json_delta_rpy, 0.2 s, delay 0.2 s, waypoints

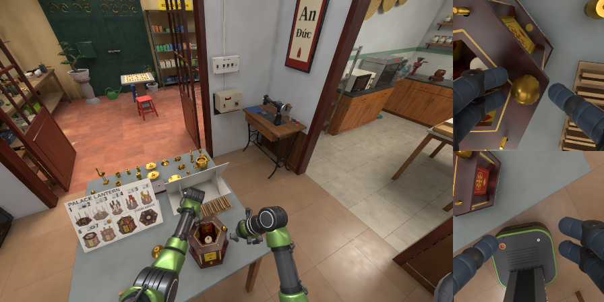R 463 -128 1096, 17 -2 -99, -9 -100 0, 53, tips 0 -36 145, 12 35 146, -12 34 146. L 650 89 982, -13 -5 -99, 93 35 -14, 36, tips 0 26 145, 12 -26 146, -12 -27 146. Base. Head -6 38. Camera 121 -10 1841, 78 -9 -62, -11 -99 0

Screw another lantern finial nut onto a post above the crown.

{"right": {"position": {"x": 0.1, "y": -0.1, "z": -0.2}, "index": {"index_x": 0.0, "index_y": 0.3, "index_z": 0.0}, "middle": {"middle_x": 0.0, "middle_y": 0.3, "middle_z": 0.0}}, "left": {"position": {"x": -0.1, "y": -0.2, "z": 12.4}, "grip": 0.31, "thumb": {"thumb_x": 0.0, "thumb_y": 1.3, "thumb_z": 0.0}, "index": {"index_x": 0.0, "index_y": -0.7, "index_z": 0.1}, "middle": {"middle_x": 0.0, "middle_y": -0.6, "middle_z": 0.1}}, "base": {"forward": -0.4, "left": 0.5, "turn_left": 0.0}}
